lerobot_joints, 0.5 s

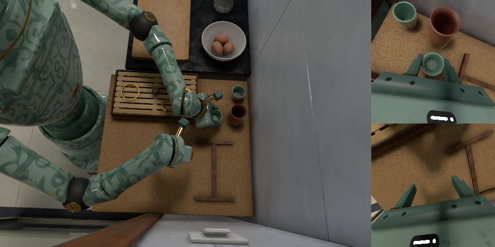R joints 59 20 -36 91 107 -141 5, 552 -144 97, 5 19 -98, 100 2 5, 90. L joints 73 -1 -74 59 50 -97 109, 667 33 38, 57 22 -79, 35 -94 -1, 51. Torso joints 267. Base. Camera 585 -301 914, -2 31 -95, 98 22 4
{"right_j1.pos": 58.7, "right_j2.pos": 20.1, "right_j3.pos": -36.0, "right_j4.pos": 90.7, "right_j5.pos": 106.7, "right_j6.pos": -140.9, "right_j7.pos": 5.1, "right_grip.pos": 81, "left_j1.pos": 72.5, "left_j2.pos": -0.5, "left_j3.pos": -73.5, "left_j4.pos": 58.9, "left_j5.pos": 49.9, "left_j6.pos": -96.9, "left_j7.pos": 108.9, "left_grip.pos": 46, "t1.pos": 266.7, "forward.pos": 0.0, "left.pos": 0.0, "turn_left.pos": 0.0}

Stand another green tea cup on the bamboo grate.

{"right_j1.pos": 58.8, "right_j2.pos": 20.1, "right_j3.pos": -36.0, "right_j4.pos": 90.8, "right_j5.pos": 106.8, "right_j6.pos": -141.0, "right_j7.pos": 5.2, "right_grip.pos": 81, "left_j1.pos": 72.4, "left_j2.pos": 8.2, "left_j3.pos": -70.3, "left_j4.pos": 82.5, "left_j5.pos": 58.8, "left_j6.pos": -110.7, "left_j7.pos": 110.7, "left_grip.pos": 42, "t1.pos": 266.6, "forward.pos": 0.0, "left.pos": 0.1, "turn_left.pos": 0.0}
